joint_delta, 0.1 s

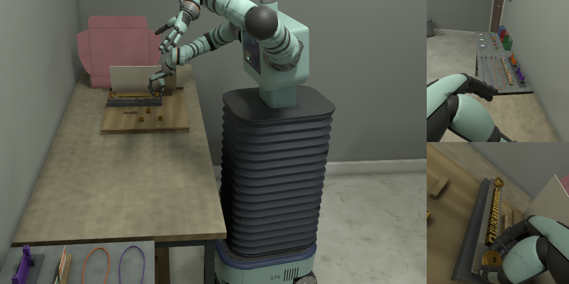R joints 16 64 -27 129 56 -106 116, 412 -334 60, 0 1 -100, 85 -53 0, 19, tips 14 24 105, 18 55 105, 4 54 106. L joints 122 76 -78 123 129 -137 -132, 484 234 458, 76 -17 -63, -2 -97 24, 81, tips 13 10 103, 18 -89 104, 3 -89 105. Torso joints 241. Base. Camera 718 1663 860, -24 -85 -46, -96 26 2

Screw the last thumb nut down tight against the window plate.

R535408502477597232754485t500508498i500497499m500495498 L501500500501501500501500 B500500500
